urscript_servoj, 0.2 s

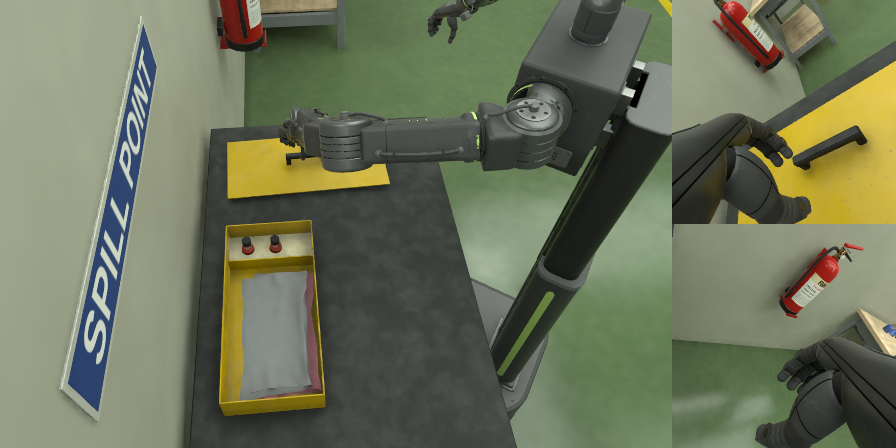R joints 101 90 -123 124 44 -50 62, 438 -380 222, 0 0 -100, 99 -15 0, 45, tips 12 10 105, 18 68 105, 3 68 106, -10 68 102, -23 70 91. L joints 85 31 -122 77 78 -20 21, 602 129 124, -1 1 -100, -79 61 1, 40, tips 13 -13 104, 20 -65 105, 5 -66 105, -8 -34 55, -18 -33 50. Torso joints 895. Base. Camera 18 960 1152, 30 -52 -80, -87 -50 1
servoj([1.7651, 1.5648, -2.1387, 2.1658, 0.7606, -0.8694, 1.0885]) # right
rq_move(113) # right
set_thumb([0.012, 0.010, 0.105]) # right
set_index([0.018, 0.068, 0.105]) # right
set_middle([0.003, 0.068, 0.106]) # right
set_ring([-0.010, 0.068, 0.102]) # right
set_little([-0.023, 0.070, 0.091]) # right
servoj([1.4838, 0.5497, -2.1236, 1.3472, 1.3694, -0.3524, 0.3595]) # left
rq_move(129) # left
set_thumb([0.013, -0.013, 0.104]) # left
set_index([0.020, -0.065, 0.105]) # left
set_middle([0.005, -0.066, 0.105]) # left
set_ring([-0.008, -0.034, 0.055]) # left
set_little([-0.018, -0.033, 0.050]) # left
set_torso([0.895])
set_base([0.000, 0.000, 0.0000])

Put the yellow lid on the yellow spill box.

servoj([1.7644, 1.5646, -2.1393, 2.1658, 0.7599, -0.8682, 1.0893]) # right
rq_move(115) # right
set_ring([-0.011, 0.068, 0.102]) # right
servoj([1.3480, 0.4370, -1.9649, 1.1275, 1.7519, -0.4094, -0.2429]) # left
set_middle([0.005, -0.065, 0.105]) # left
set_ring([-0.008, -0.034, 0.056]) # left
set_base([0.000, 0.000, -0.0004])
